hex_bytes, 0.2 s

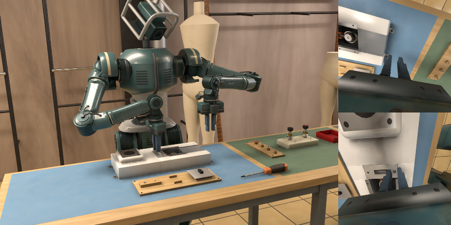R -70 492 1422, 1 100 -1, -49 1 87, 16. L 172 421 1465, -1 100 0, 94 1 35, 17. Base. Camera 556, -1 23 97, 100 3 0

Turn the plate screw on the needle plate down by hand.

88074673B7F9802698DAF800800800800800800D8B800800800
